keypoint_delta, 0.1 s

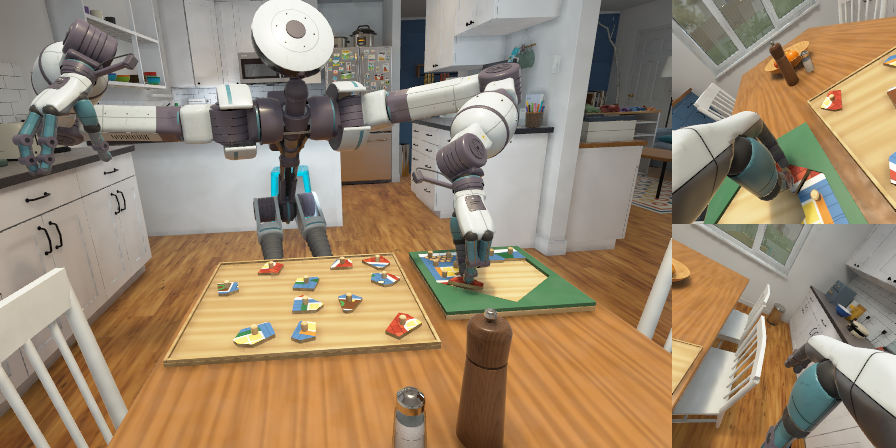R -530 95 781, 0 100 0, -29 0 -96, 119, tips 21 -14 152, 30 130 154, 6 130 155. L 263 355 742, 0 100 1, -11 -1 99, 0, tips 22 -45 153, 24 -72 154, 9 -55 79. Base. Camera 407, -1 31 95, 100 4 0

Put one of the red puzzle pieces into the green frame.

Rt500500500 L500501500500500505500500495t501492498i501508497m500500500 B500500500
